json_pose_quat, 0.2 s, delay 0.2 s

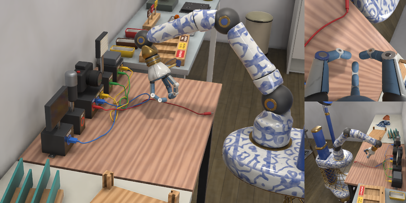R 456 -16 79, -51 26 -82, 2 96 29, 22, tips 0 -19 133, 17 9 132, -17 10 133. Base. Camera 135 1695 989, 20 -86 -47, -97 -24 3
{"arm": {"position": [0.456, -0.016, 0.079], "rotation": [0.262, 0.031, -0.954, -0.145], "gripper": 0.022, "thumb": [0.000, -0.019, 0.133], "index": [0.017, 0.009, 0.132], "middle": [-0.017, 0.010, 0.133]}, "base": [0.000, 0.000, 0.000]}

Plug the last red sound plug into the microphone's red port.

{"arm": {"position": [0.431, -0.026, 0.077], "rotation": [0.275, 0.177, -0.940, -0.099], "thumb": [0.000, -0.020, 0.132]}}
